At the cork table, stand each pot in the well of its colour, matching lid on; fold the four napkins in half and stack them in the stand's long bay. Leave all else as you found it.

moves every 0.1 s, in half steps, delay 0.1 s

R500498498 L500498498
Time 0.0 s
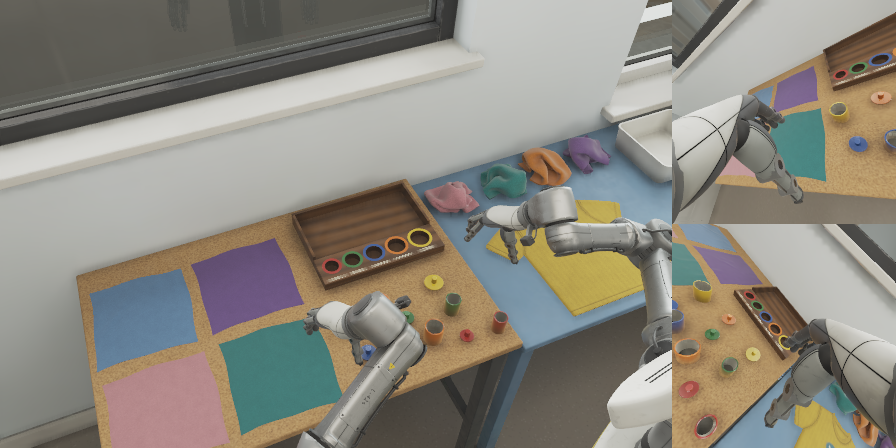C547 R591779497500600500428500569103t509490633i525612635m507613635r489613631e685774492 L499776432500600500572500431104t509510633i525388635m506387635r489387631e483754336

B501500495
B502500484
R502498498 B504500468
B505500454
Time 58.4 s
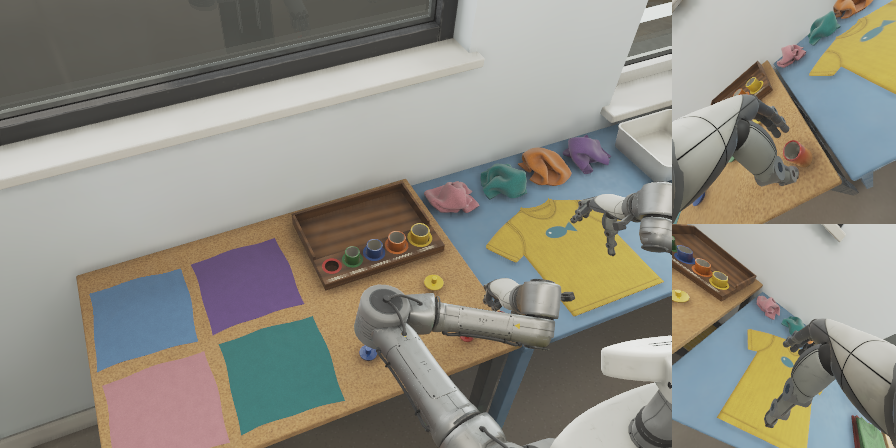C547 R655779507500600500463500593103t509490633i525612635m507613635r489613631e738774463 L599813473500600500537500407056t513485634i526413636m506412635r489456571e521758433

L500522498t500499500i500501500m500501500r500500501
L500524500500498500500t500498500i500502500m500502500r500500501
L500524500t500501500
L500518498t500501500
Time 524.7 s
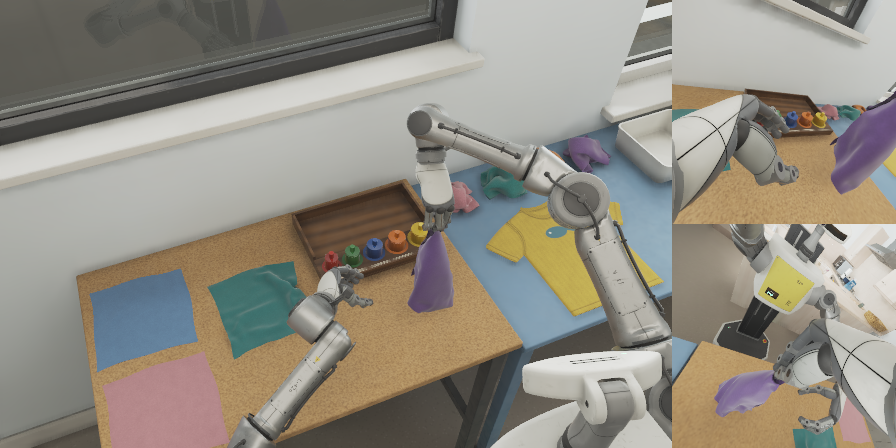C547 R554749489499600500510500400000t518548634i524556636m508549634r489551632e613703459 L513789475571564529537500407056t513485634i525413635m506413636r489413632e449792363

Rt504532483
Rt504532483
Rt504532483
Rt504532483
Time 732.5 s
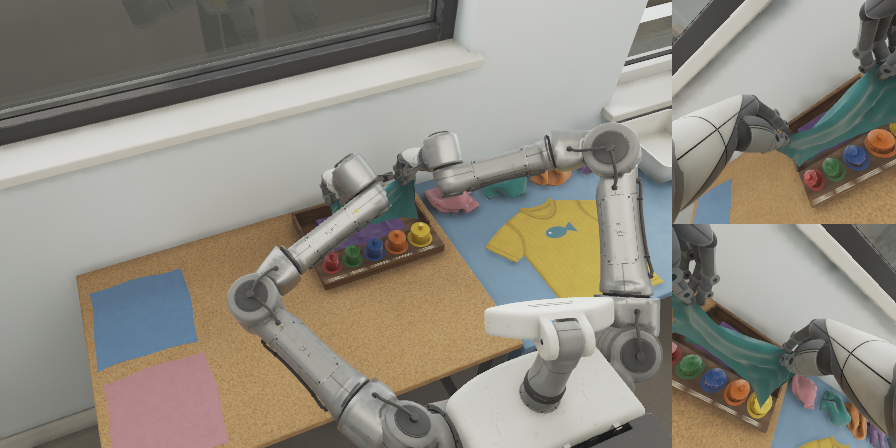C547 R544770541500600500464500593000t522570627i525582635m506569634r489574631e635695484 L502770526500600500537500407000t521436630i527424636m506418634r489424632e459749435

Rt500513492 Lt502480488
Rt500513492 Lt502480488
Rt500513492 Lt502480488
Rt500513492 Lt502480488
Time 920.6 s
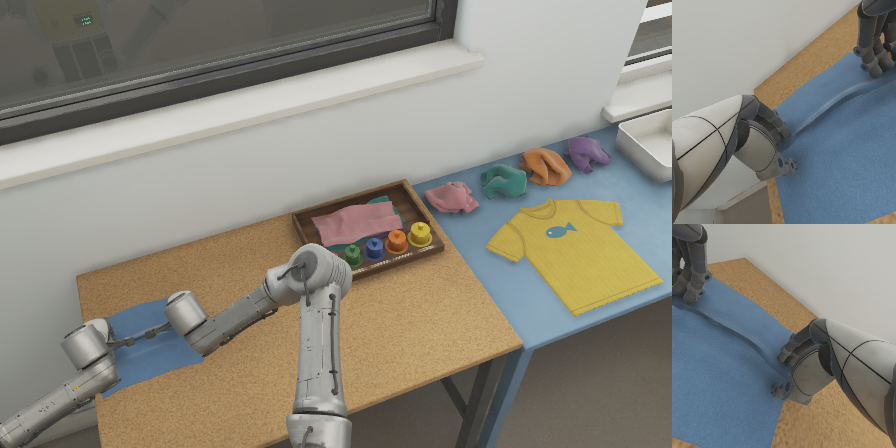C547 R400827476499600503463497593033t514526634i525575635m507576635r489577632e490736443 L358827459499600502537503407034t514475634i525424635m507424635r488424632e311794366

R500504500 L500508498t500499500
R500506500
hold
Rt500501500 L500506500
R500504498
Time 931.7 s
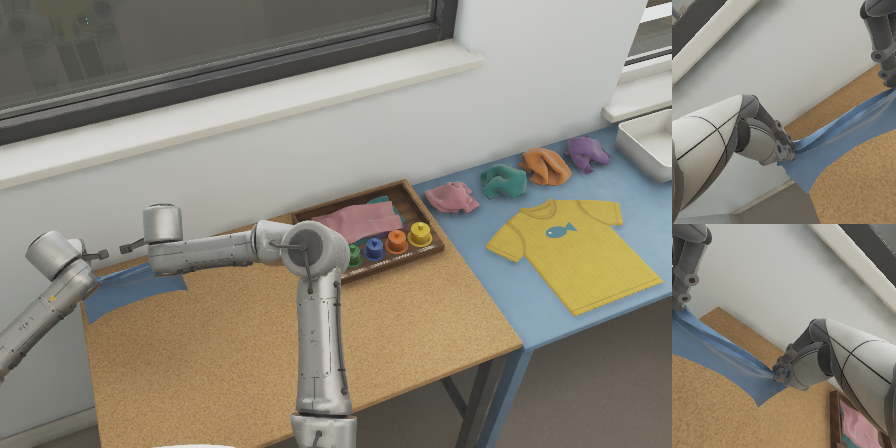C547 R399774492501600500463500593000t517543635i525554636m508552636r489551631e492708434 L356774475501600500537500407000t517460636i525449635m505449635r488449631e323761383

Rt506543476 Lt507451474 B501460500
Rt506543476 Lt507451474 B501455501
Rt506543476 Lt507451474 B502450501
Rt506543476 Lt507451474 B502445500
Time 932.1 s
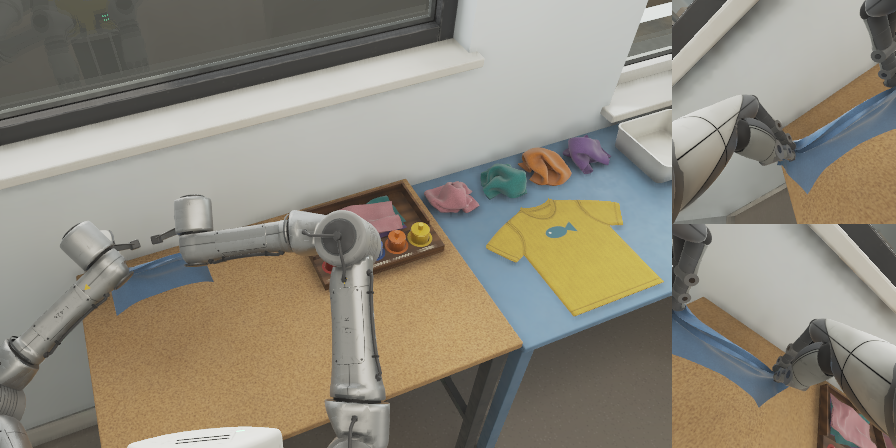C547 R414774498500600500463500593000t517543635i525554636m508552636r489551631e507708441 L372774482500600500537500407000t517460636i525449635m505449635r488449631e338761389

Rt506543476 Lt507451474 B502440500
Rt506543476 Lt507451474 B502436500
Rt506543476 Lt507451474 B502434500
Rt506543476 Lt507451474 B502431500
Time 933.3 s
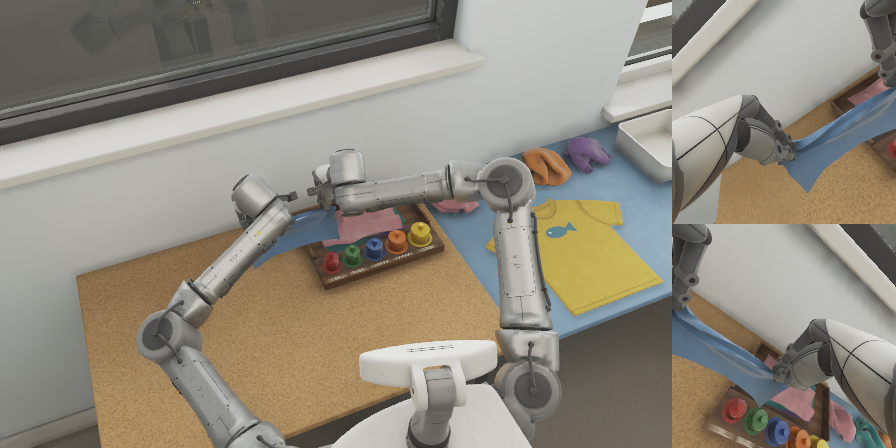C547 R495774533500600500463500593000t517543635i525554636m508552636r489551631e587708475 L452774516500600500537500407000t517460636i525449635m505449635r488449631e418761423

Rt506543476 Lt507451474 B502437500
Rt506543476 Lt507451474 B502441500
Rt506543476 Lt507451474 B502445500
Rt506543476 Lt507451474 B501451500
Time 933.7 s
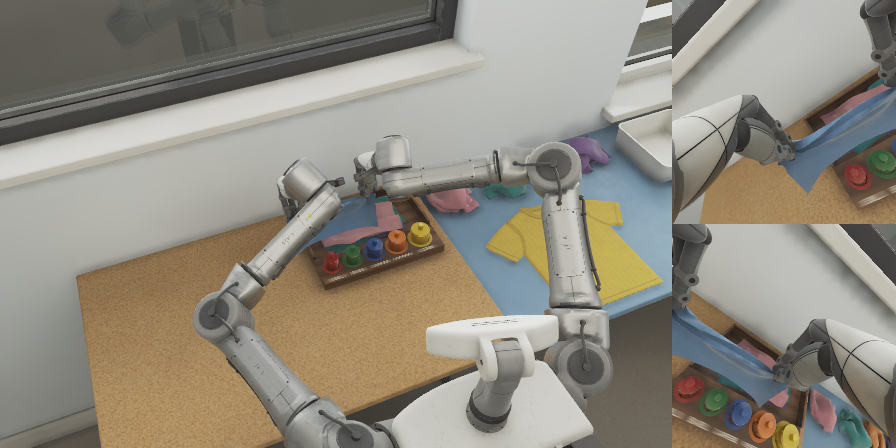C547 R520774544500600500463500593000t517543635i525554636m508552636r489551631e613708486 L477774527500600500537500407000t517460636i525449635m505449635r488449631e444761434

R498498496t506543476 Lt507451474 B501456500
Rt506543476 Lt507451474 B501461501
Rt506543476 Lt507451474 B501467501
Rt506543476 Lt507451474 B501474500
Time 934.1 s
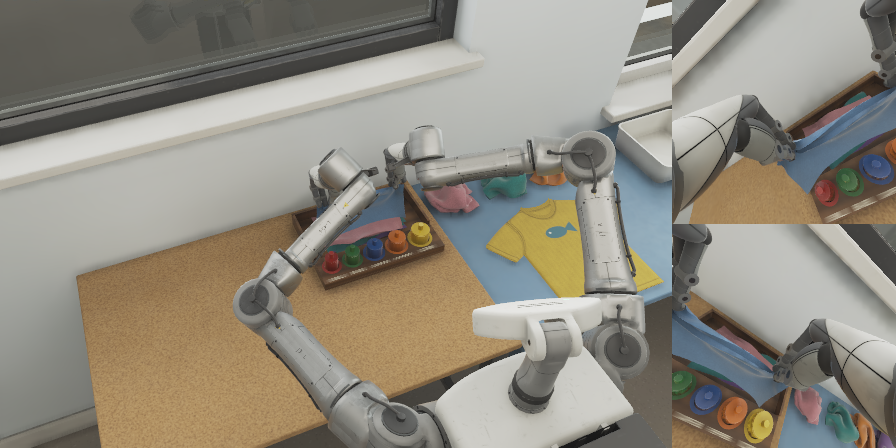C547 R538774551500600500463500593000t517543635i525554636m508552636r489551631e631708494 L495774535500600500538500407000t517460636i525449635m505449635r488449631e462761442

Rt506543476 Lt507451474 B501481499
Rt506543476 Lt507451474 B500488500
Rt506543476 Lt507451474 B500495500
Rt506543476 Lt507451474
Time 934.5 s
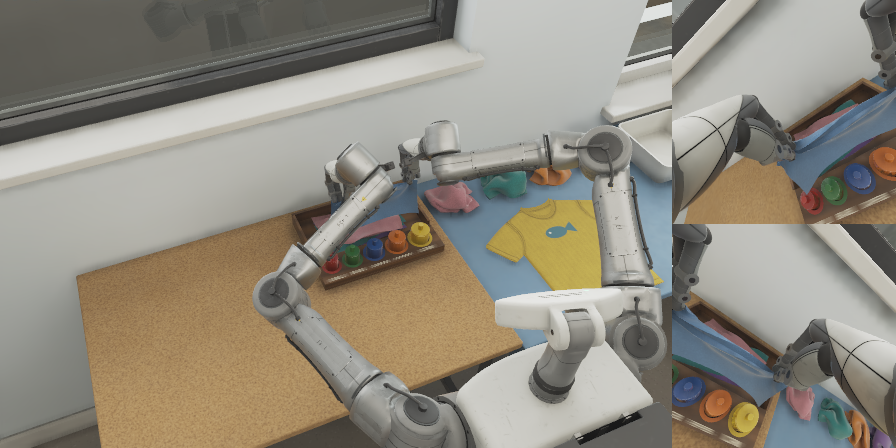C547 R546774555500600500463500593000t517543635i525554636m508552636r489551631e639708498 L504774538500600500538500407000t517460636i525449635m505449635r488449631e470761445

Rt506543476 Lt507451474
Rt506543476 Lt507451474
Rt506543476 Lt507451474
Rt506543476 Lt507451474
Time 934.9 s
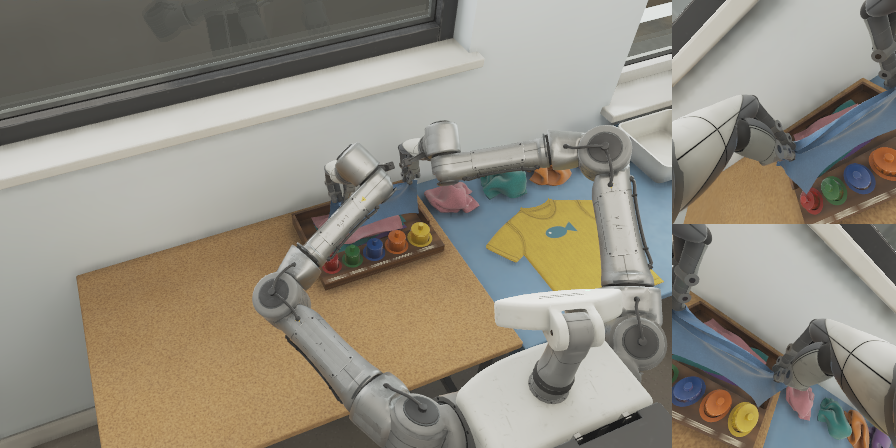C547 R546774555500600500463500593000t517543635i525554636m508552636r489551631e639708498 L503774538500600500538500407000t517460636i525449635m505449635r488449631e470761445

Rt506543476 Lt507451474
Rt506543476 Lt507451474
Rt506543476 Lt507451474
Rt506543476 Lt507451474
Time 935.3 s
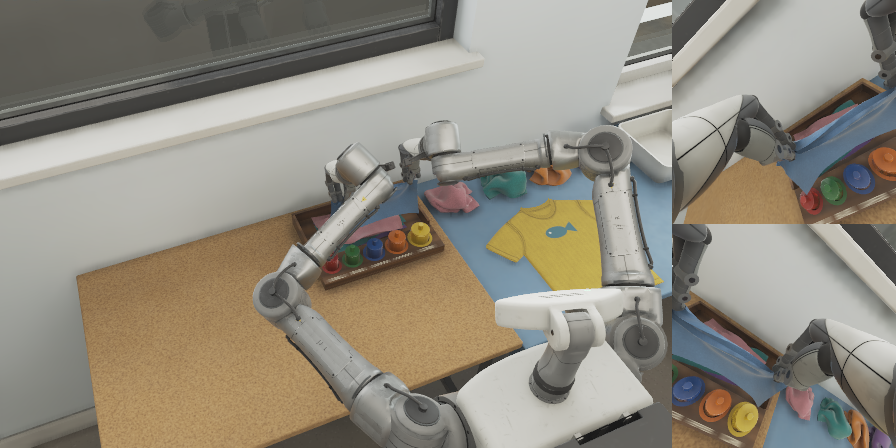C547 R546774555500600500463500593000t517543635i525554636m508552636r489551631e639708498 L504774538500600500537500407000t517460636i525449635m505449635r488449631e470761445

Rt506543476 Lt507451474
Rt506543476 Lt507451474
Rt506543476 Lt507451474
Rt506543476 Lt507451474
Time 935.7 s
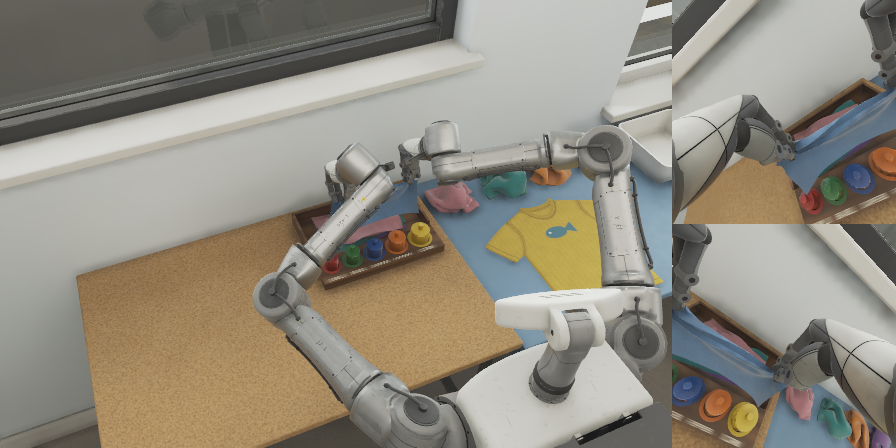C547 R546774555500600500463500593000t517543635i525554636m508552636r489551631e639708498 L504774538500600500537500407000t517460636i525449635m505449635r488449631e470761445

Rt506543476 Lt507451474
Rt506543476 Lt507451474
Rt506543476 Lt507451474
R500500498t506543476 L500500498t507451474
R500504496t506543476 L500504496t507451474
R500510496t506543476 L498510496t507451474
R498514494t506543476 L498514494t507451474
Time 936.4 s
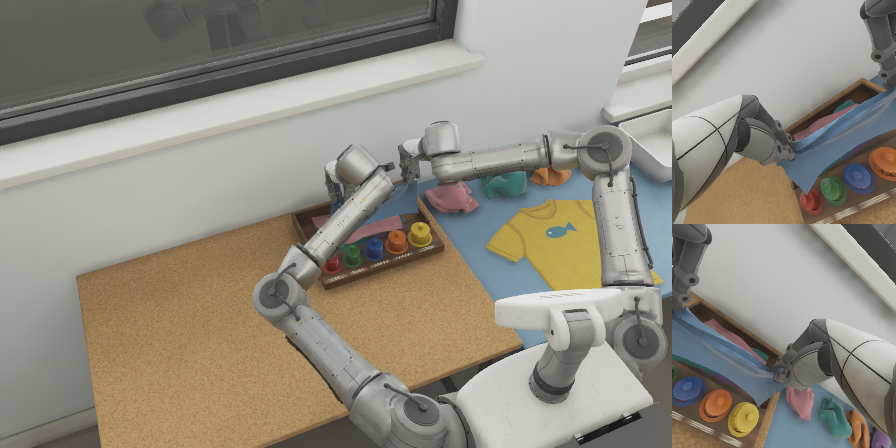C547 R546775555500600500463500593000t517543635i525554636m508552636r489551631e639709498 L503775538500600500538500407000t517460636i525449635m505449635r488449631e470761445

R496520494t506543476 L496520494t507451474
R496524494t506543476 L496524494t507451474
R496528494t506543476 L494526494t507451474
R496528492t506543476 L494528494t507451474
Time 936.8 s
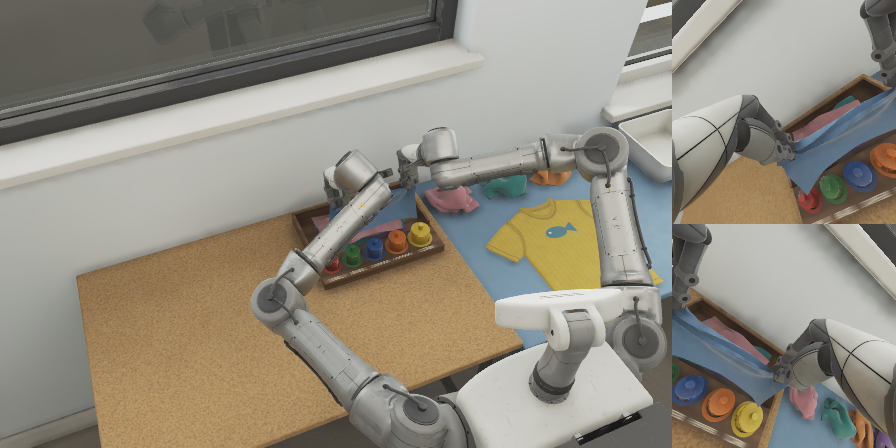C547 R545779554500600500463500593000t517543635i525554636m508552636r489551631e638711499 L503779537500600500537500407000t517460636i525449635m505449635r488449631e468764444

R494528494t506543476 L496526496t507451474
R496528498t506543476 L496526498t507451474
R498528502t506543476 L496528502t507451474
R496526506t506543476e486516506 L496526506t507451474
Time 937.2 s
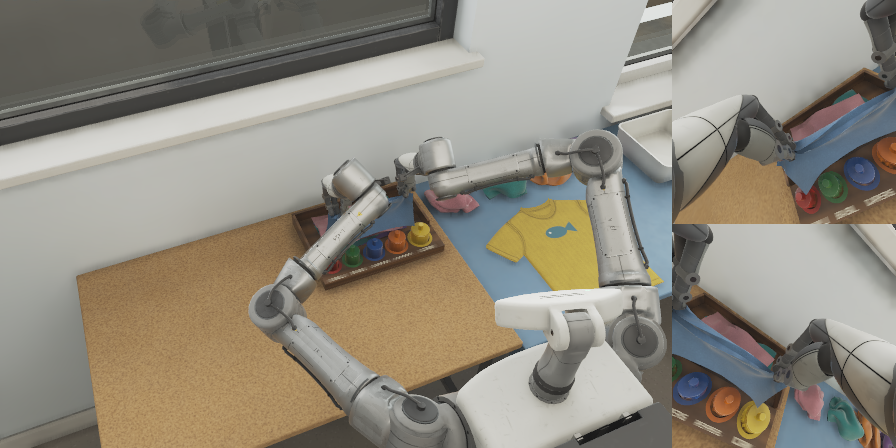C547 R544786553501600500463500593000t517543635i525554636m508552636r489551631e637714501 L501785537500600500538500407000t517460636i525449635m505449635r488449631e467768442

R496522512t506543476 L496524510t507451474
R494520514t506543476 L494520514t507451474
R492518518t506543476 L492516518t507451474
R493514522t506543476 L493514522t507451474
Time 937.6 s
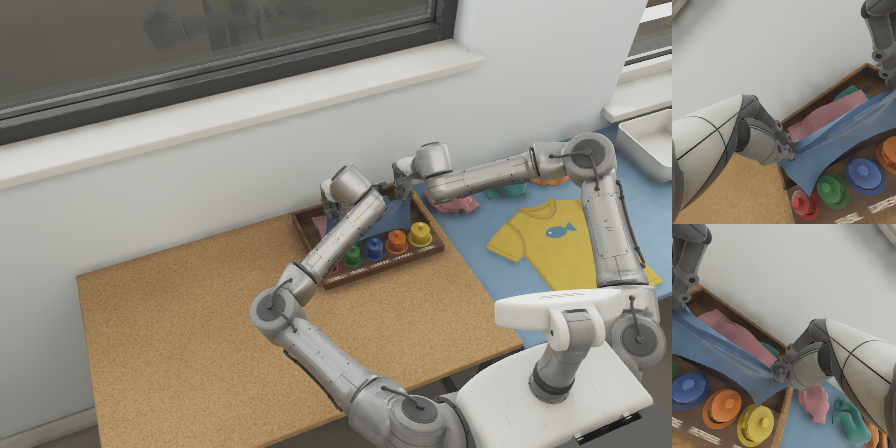C547 R543791556500600500463500593000t517543635i525554636m508552636r489551631e635717502 L500791540500600500538499407000t517460636i525449635m505449635r488449631e468771443

R493512524t506543476 L493512522t507451474
R491512522t506543476 L491512522t507451474
R491512522t506543476 L491512522502502502500t507451474
R491512522t506543476 L491512522t507451474
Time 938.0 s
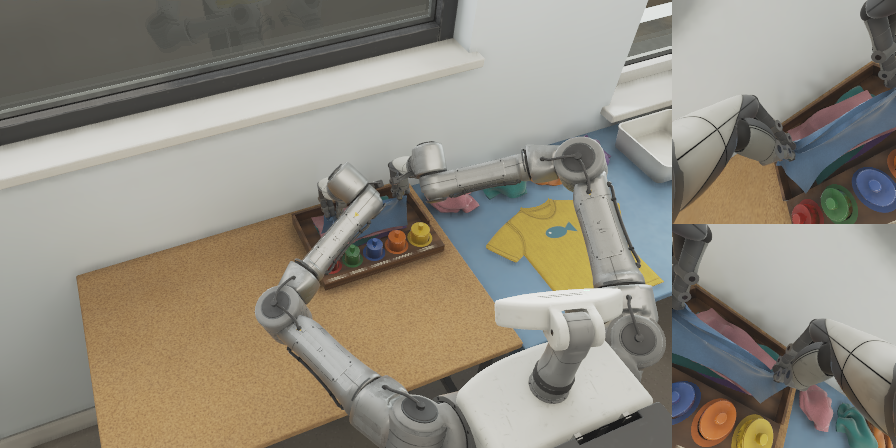C547 R540795561501600500463500593000t517543635i525554636m508552636r489551631e631721503 L498794545500600499537499407000t517460636i525449635m505449635r488449631e470772445

R491514522t506543476 L491512522t507451474
R493514522t506543476 L491514522t507451474
R492514520t506543476e476520503 L492516520t507451474
R492516516t506543476 L494516516t507451474
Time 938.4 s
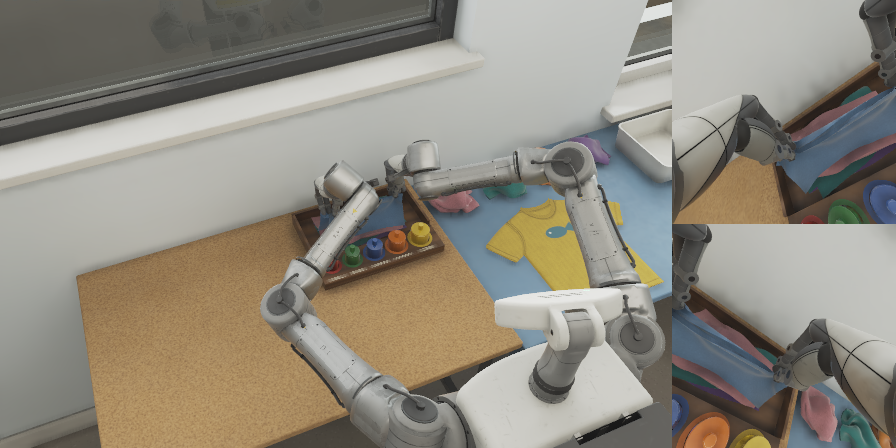C547 R538798567501600500463500593000t517543635i525554636m508552636r489551631e627725504 L495798550500600500537500407000t517460636i525449635m505449635r488449631e473772447

R496514512t506543476 L494512512t507451474
R496510510t506543476 L496510508t507451474
R498506506t506543476 L498508506t507451474
R500504502t506543476 L500504504t507451474
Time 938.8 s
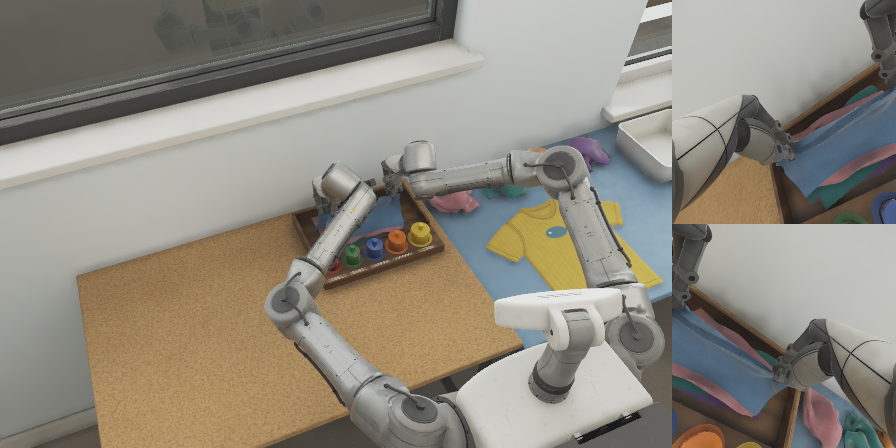C547 R537801570501600500463500593000t517543635i525554636m508552636r489551631e624728505 L494801554500600500537500407000t517460636i525449635m505449635r488449631e475773448

Rt506543476 Lt507451474
Rt506543476 Lt507451474
R500498498t506543476 Lt507451474
Rt506543476 L500500498t507451474
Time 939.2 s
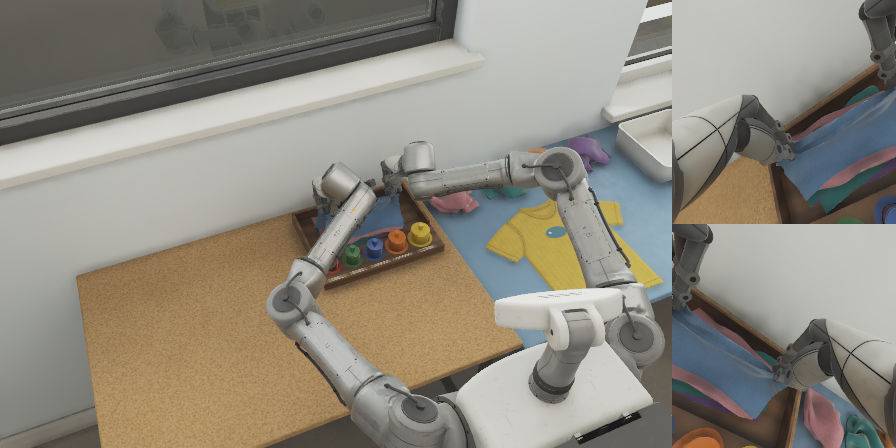C547 R537802571500600500463500593000t517543635i525554636m508552636r489551631e624729505 L494802555500600500537500407000t517460636i525449635m505449635r488449631e475774448

Rt506543476 Lt507451474
R502498498t506543476 Lt507451474
Rt506543476 Lt507451474
Rt506543476 Lt507451474
R502494498t506543476 L500494498t507451474
R502490500502500502500t506543476 L500488498502500500500t507451474
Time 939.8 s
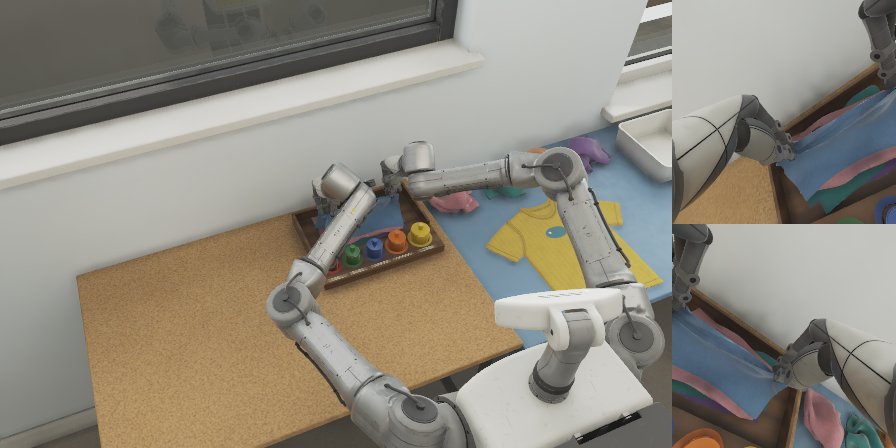C547 R537802571500600500463500593000t517543635i525554636m508552636r489551631e623729505 L494802555500600500537500407000t517460636i525449635m505449635r488449631e475774448

R500484500t506543476 L500482500t507451474
R500478502504500502500t506543476 L500478502504498502500t507451474
R498470504504500502500t506543476 L500472502504498502500t507451474e504486504
R498466504506500502500t506543476 L498466504506500502500t507451474e502480506
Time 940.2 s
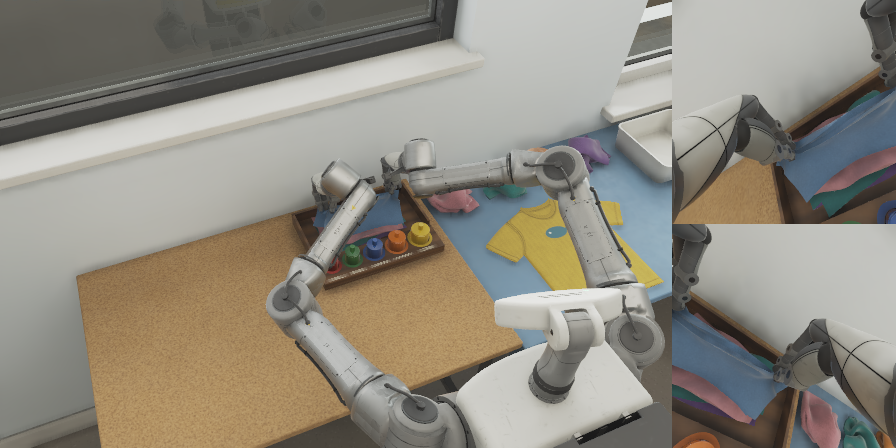C547 R536799572499600502463498593000t517543635i525554636m508552636r489551631e624728505 L494799555499600502537502407000t517460636i525449635m505449635r488449631e475773449

R498464504506500502500t506543476 L498464506506500502500t507451474
R498466506506500504500t506543476 L496466506506500502500t507451474
R498470508506500504500t506543476 L496468508508500504500t507451474
R496472510508500504500t506543476 L496472510508500504500t507451474
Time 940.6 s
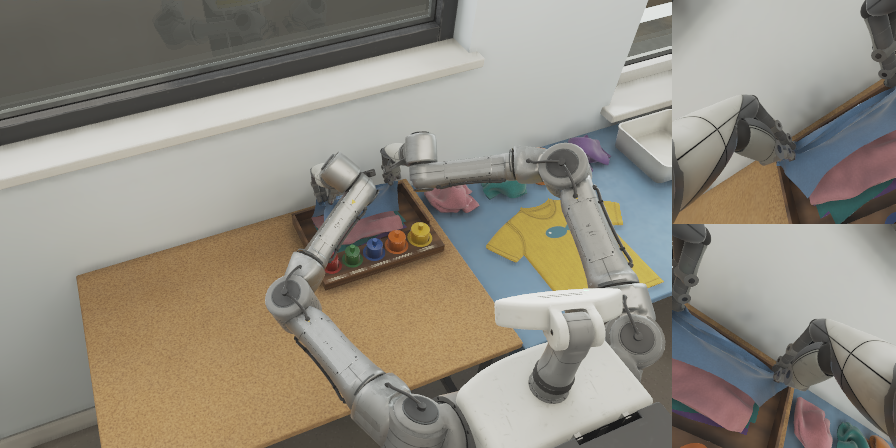C547 R535791574497600507463492593000t517543635i525553636m508552636r489551631e625725504 L493791558497600507537508408000t517460636i525449635m505449635r488449631e475768449

R494476512510500504500t506543476 L494478512510500504500t507451474
R494482514512500506500t506543476e492500498 L494484514512500504500t507452474
R494488516514500506500t506543476e490504500 L492488514512500506500t507452474
R492490518514500506500t506543476e490512502 L494490516512500506500t507452474
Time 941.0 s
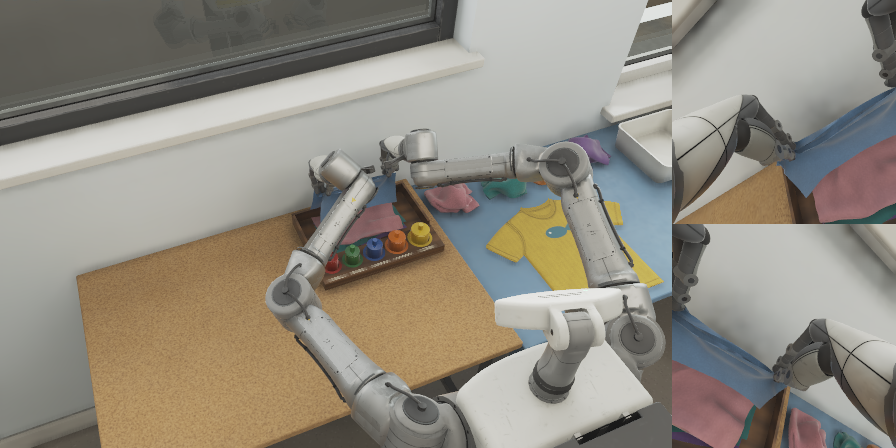C547 R534787578494599514463485592000t517543635i525553635m508552636r489551631e625724504 L491787561495599514537515408000t517460636i525449635m505449635r488449631e475768449

R492492518512500506500t506543476e492518504 L494492518514500506500t507452474
R492492518512500506500t506543476e490522506 L492492518514500506500t507452474
R492494518512500506500t506543476 L490494518512500504500t507452474
R492498520514500506500t506543476 L492496520512500504500t507452474
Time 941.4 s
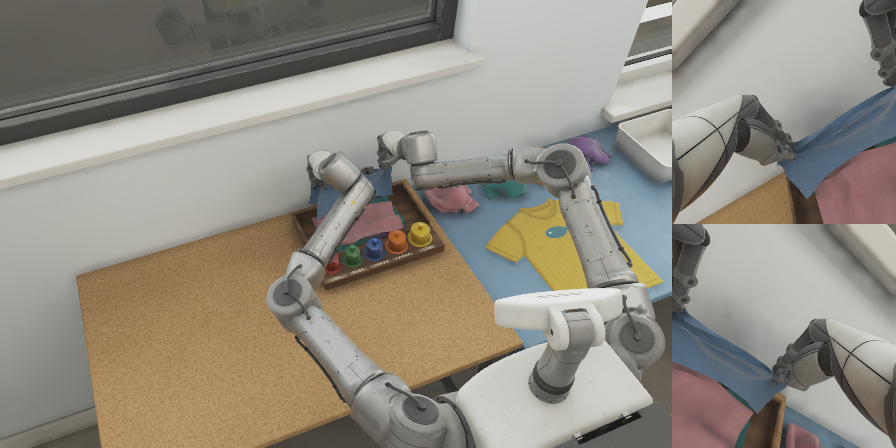C547 R532786582490597523464475590000t517543635i525553635m508552636r489551631e624726504 L489786566491597523536525410000t517460636i525449635m505449635r488449631e476769449

R493502522514500506500t506543476 L493500522514500506500t507452474
R493504522512500506500t506543476 L493504522514500506500t507452474
R493504522512500506500t506543476 L491506522512500506500t507452474
R492506520512500504500t506543476 L490506520512500506500t507452474
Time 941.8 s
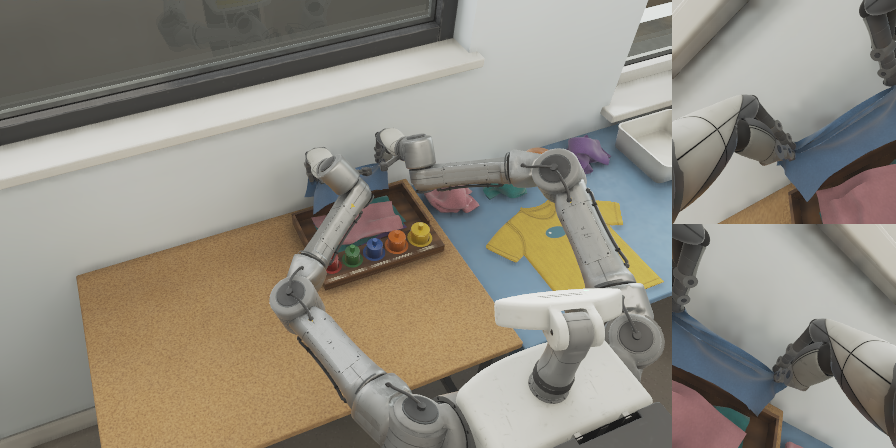C547 R530786588487594532465466587000t517543635i525553635m508552636r489551631e623730505 L487786572487594532535534413000t517460636i525449635m505449635r488449631e477771450

R494506516510500504500t506543476 L494506516510500504500t507452474
R494506512508500504500t506543476 L494506512508500502500t507452474
R498502508506500504500t506543476 L496502508506500502500t507452474
R498500504504500502500t506543476 L498500504504500502500t507452474
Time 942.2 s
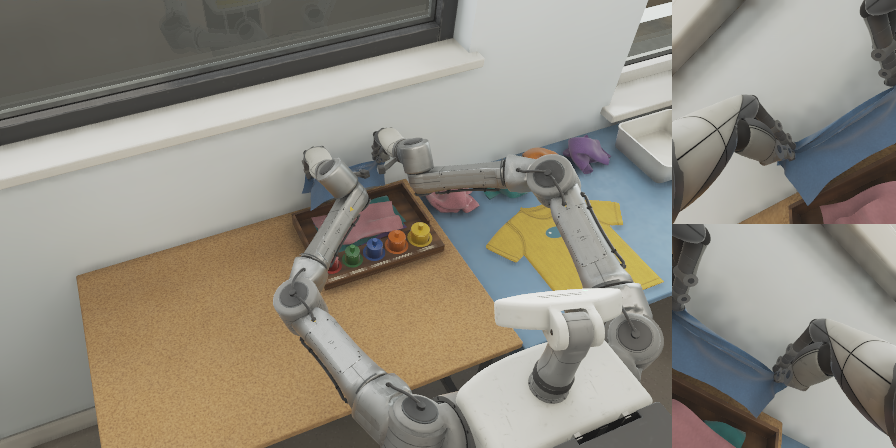C547 R528788592485591538466459585000t517543635i525553635m508552636r489551631e621735506 L485788576485591538534540415000t517460636i525449635m505449635r488449631e479773451

R500500502504500502500t506543476 Lt507452474
Rt506543476 L502498498502500500500t507452474
R502498498t506543476 Lt507452474
Rt506543476 Lt507452474
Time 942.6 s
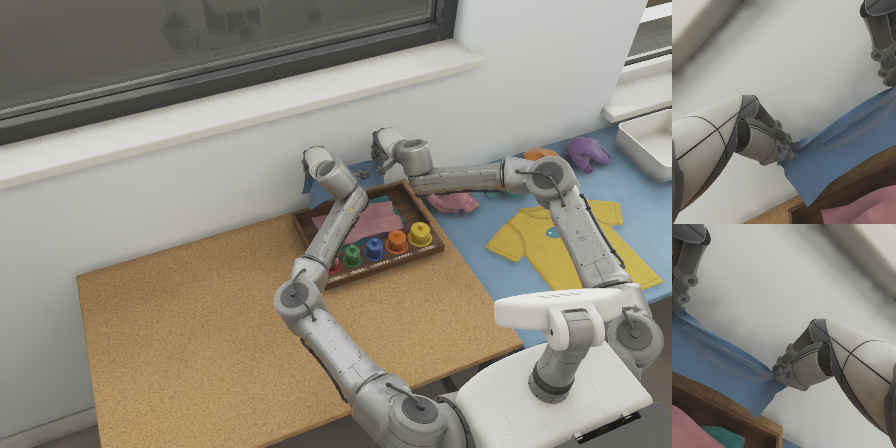C547 R528788593484590540466457584000t517543635i525553635m508552636r489551631e621737507 L485788576484591539534542416000t517460636i525449635m505449635r488449631e479774451

Rt506543476 Lt507452474
Rt506543476 Lt507452474
Rt506543476 L500498498t507452474
R502500498t506543476 L500500498t507452474
R500502500t506543476 L500502500t507452474
R500506502t506543476 L498506504t507452474
R498512504t506543476 L498510506t507452474
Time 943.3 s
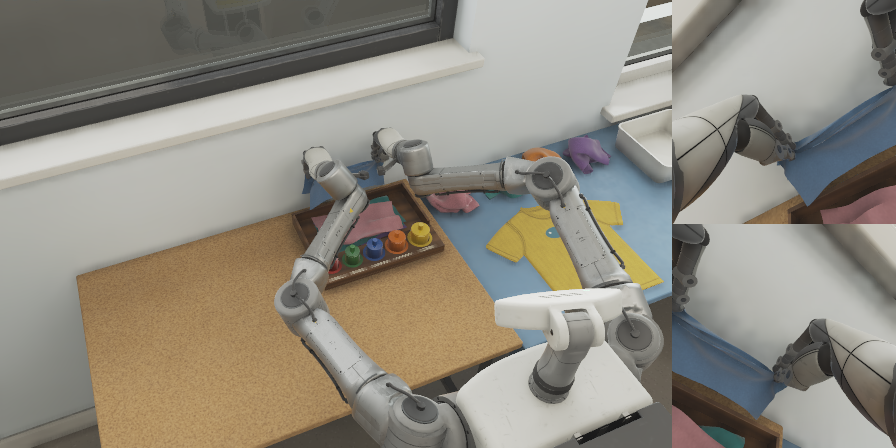C547 R528789594484590539467457584000t517543635i525553635m508552636r489551631e621738507 L485789577485591539534542416000t517460636i525449635m505449635r488449631e480775451

R498516504498500500500t506543476e480514498 L498514506t507452474
R500518504t506543476 L498518504t507452474
R502520500t506543476 L500520500t507452474
R502524496t506543476 L502522498t507452474
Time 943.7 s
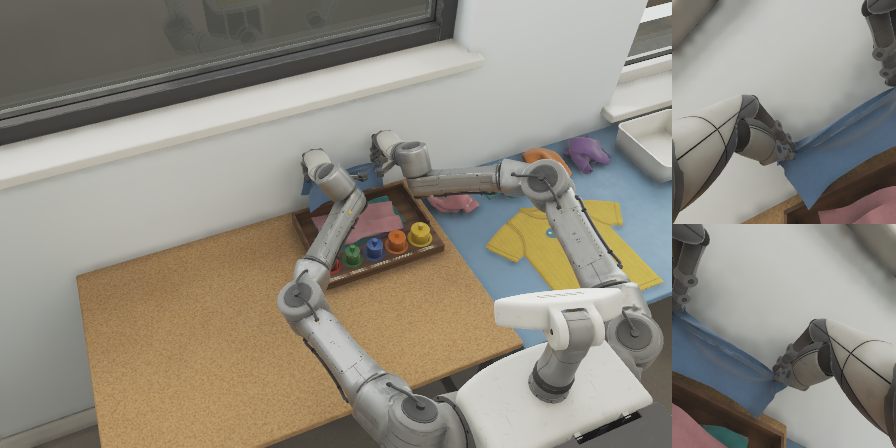C547 R527793595484591538466458585000t517543635i525553635m508552636r489551631e619739507 L484793578485591539534542416000t517460636i525449635m505449635r488449631e481776452

R504520490t506543476 L504520492t507452474
R506516484t506543476 L506518484t507452474e494512492
R510510480t506543476 L507510478t507452474e490510492
R511506476t506543476 L511506476t507452474e490512488
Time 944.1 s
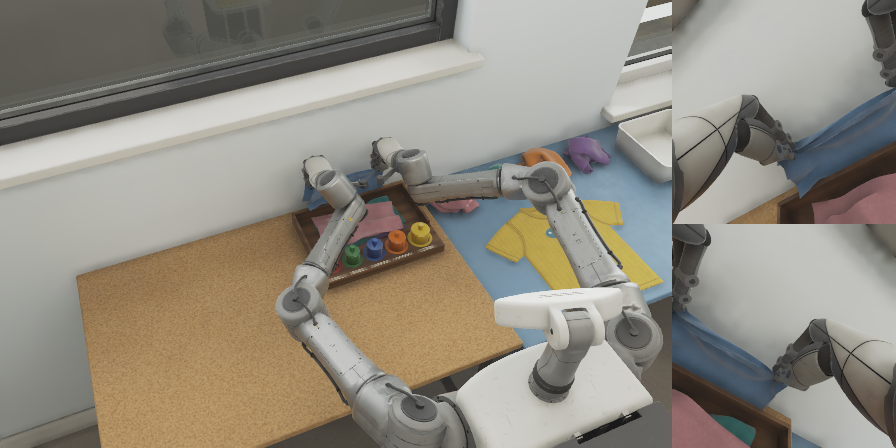C547 R528797593484591539467458584000t517543635i525553635m508552636r489551631e621742508 L485797577484591539534542416000t517460636i525449635m505449635r488449631e480779450

R511506474t506543476 L511508474t507452474e488512486
R511508474t506543476 L509506474t507452474
R511508474t506543476 L511506474t507452474
R511506474t506543476 L511506474t507452474
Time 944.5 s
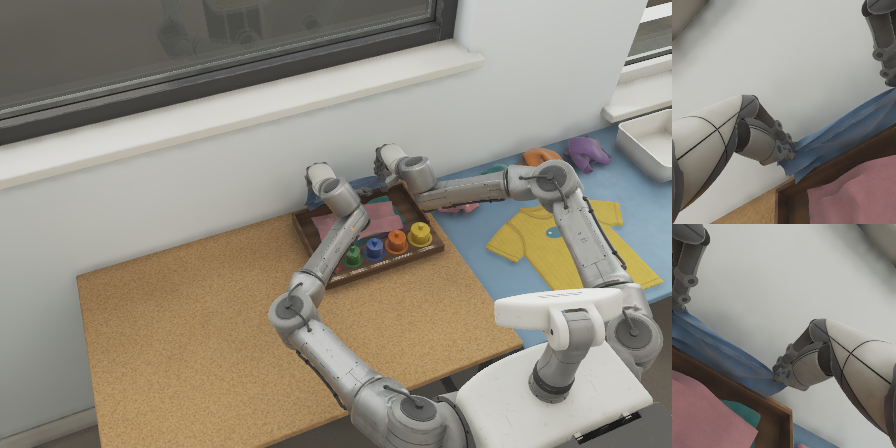C547 R530799588484591539467458584000t517543635i525553635m508552636r489551631e625742508 L487799571484591539534542416000t517460636i525449635m505449635r488449631e476781447

R511506474t506543476 L509508474t507452474
R511508474498500498500t506543476e504496500 L509508476t507452474
R509510476t506543476 L509510476496500500500t507452474
R510508480496500498500t506543476 L509508478496500498500t507452474
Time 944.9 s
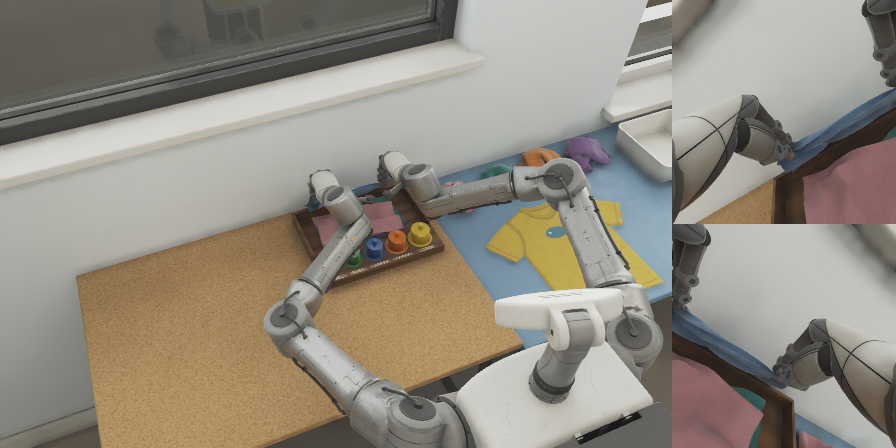C547 R532801582485591538466459585000t517543635i525553635m508552636r489551631e629741509 L489801566484591539534542416000t517460636i525449635m505449635r488449631e473784444

R508506482t506543476 L508506482t507452474
R506504484t506543476 L506506486498500500500t507452474
R504504488498500498500t506543476 L506504490496500500500t507452474
R504502492t506543476 L504502492t507452474
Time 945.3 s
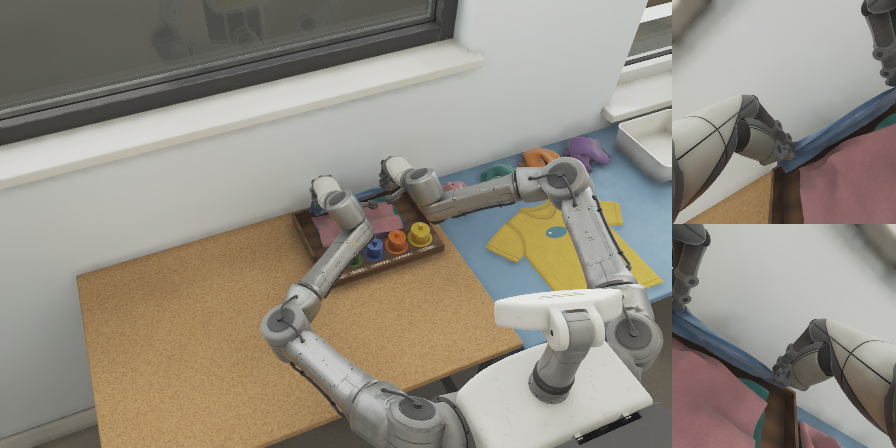C547 R534803579485592537466461585000t517543635i525553635m508552636r489551631e631740509 L491803563485592537534540415000t517460636i525449635m505449635r488449631e472786442

Rt506543476 Lt507452474
Rt506543476 Lt507452474
Rt506543476 Lt507452474
Rt506543476 Lt507452474
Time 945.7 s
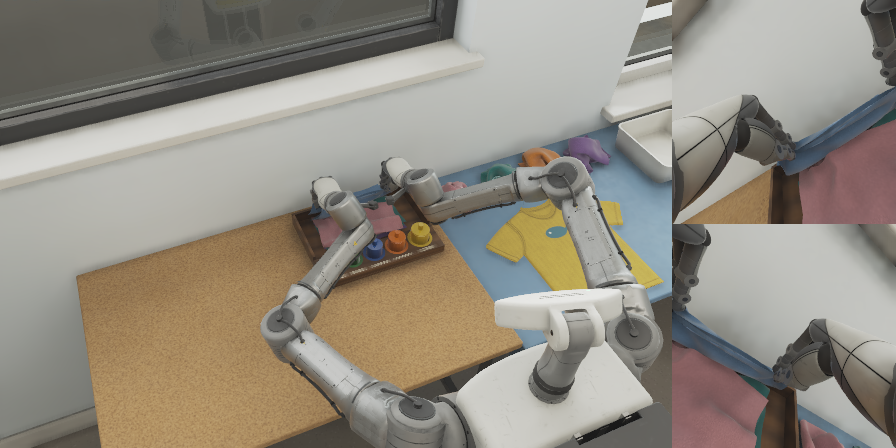C547 R534803578486592536466461586000t517543635i525553635m508552636r489551631e631740509 L491803562485592536534539415000t517460636i525449635m505449635r488449631e471786442

Rt506543476 Lt507452474
Rt506543476 Lt507452474
Rt506543476 Lt507452474
Rt506543476 Lt507452474
